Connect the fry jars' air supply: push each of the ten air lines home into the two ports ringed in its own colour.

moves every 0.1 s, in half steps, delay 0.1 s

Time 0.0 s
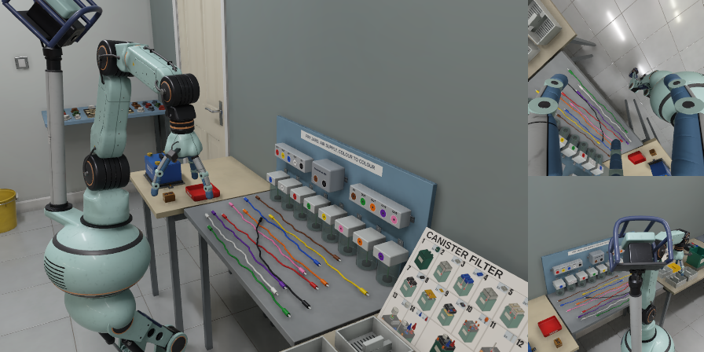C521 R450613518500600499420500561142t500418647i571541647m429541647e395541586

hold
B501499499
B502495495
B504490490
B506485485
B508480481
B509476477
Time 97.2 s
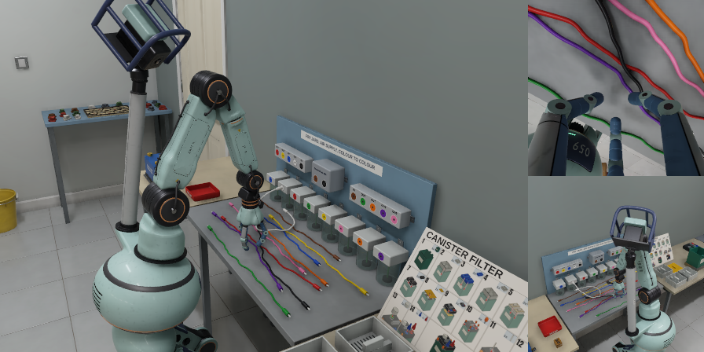C521 R490706607500600500560500420041t500472646i525514647m475514647e461563588

hold
R502498496499514502500
R503498495499530502500
R504500493499534502500
R504500493499534502500
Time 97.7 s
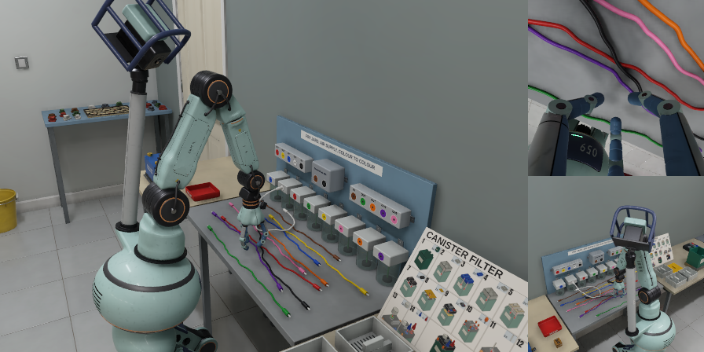C521 R491706606499600500545500411040t500472646i524514647m476514646e462563588

R504500496501534503500
R504500496501534503500
R503500495501534503500
R503500495499530502500
R502500496500518500500
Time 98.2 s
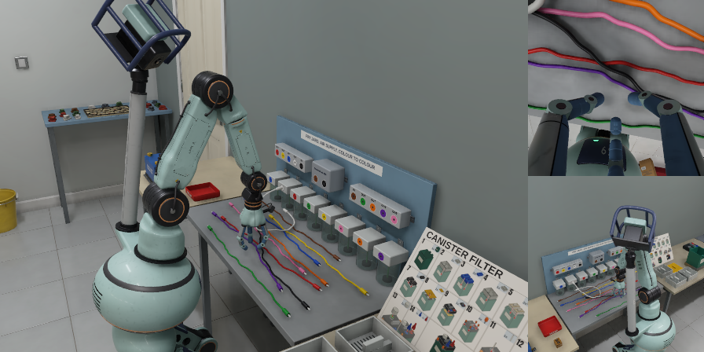C521 R492706604497600501515501401040t500472646i524514647m476514646e463563587

R501500498500506500500
hold
hold
hold
R500486500
R500470500
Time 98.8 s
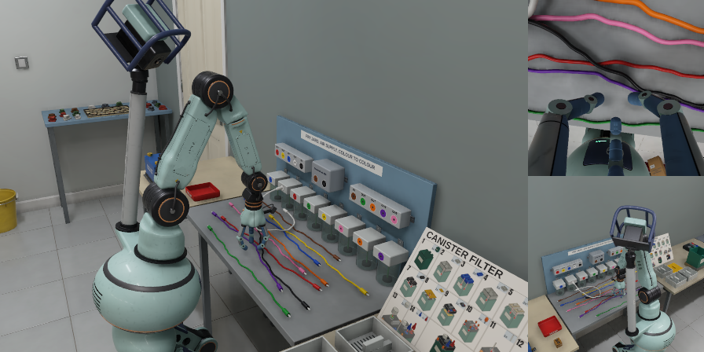C521 R492706604497600501512501401040t500472646i524514647m476514646e463563587

R500456500
R500452500
R498460499
R497472501
R499486502
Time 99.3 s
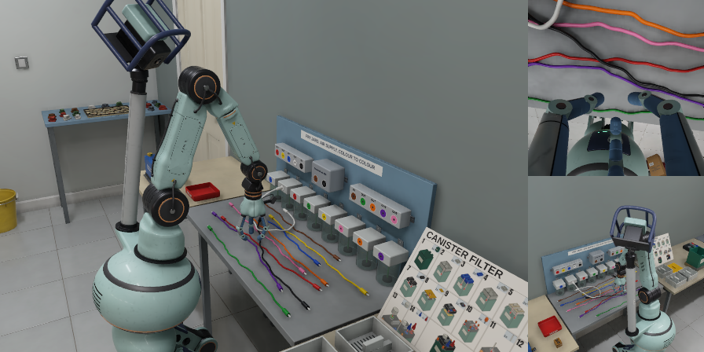C521 R492694604497600501512501401040t500472646i524514647m475514646e452558581

R500496500
hold
hold
hold
R508486511
R515474523500498500500
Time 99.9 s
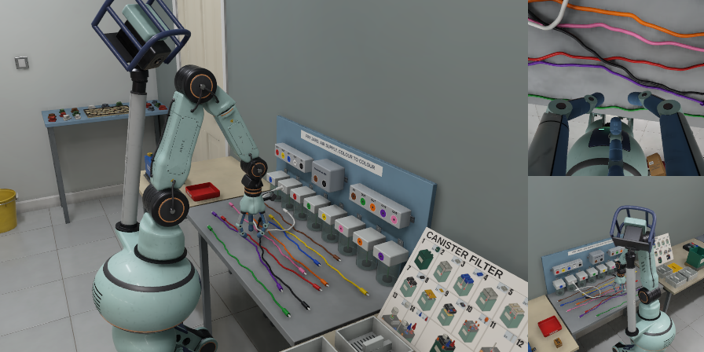C521 R492692605497600501512501401040t500472646i524514647m475514646e451558580

R519482530500486500500
R520496528500474500500
R519502525500466500500
R517502524503462499500
R514502521503462499500
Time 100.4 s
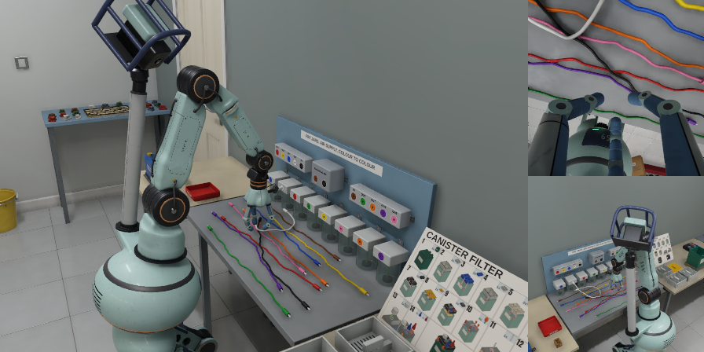C521 R497690612497600500535501407040t500472646i524514647m475514646e453559583

R512504520500462500500
R514504521500462500500
R514504521501462498500
R514504521501462498500
R512504521501462498500
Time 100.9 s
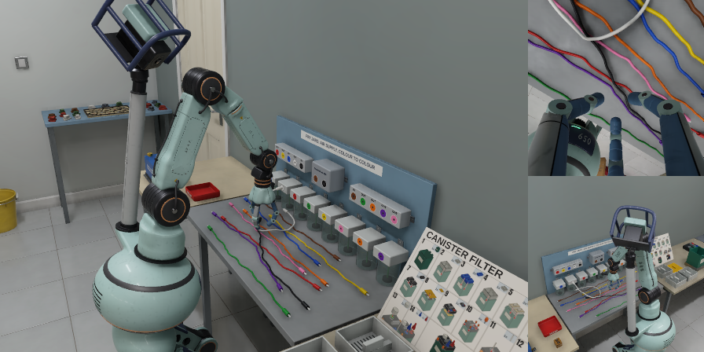C521 R501691618498600499567501426040t500472646i524514647m475514646e457561586

R512504520501462498500
R514504521500462500500
R514504521500462500500
R514504521503462499500
R512504520503462499500
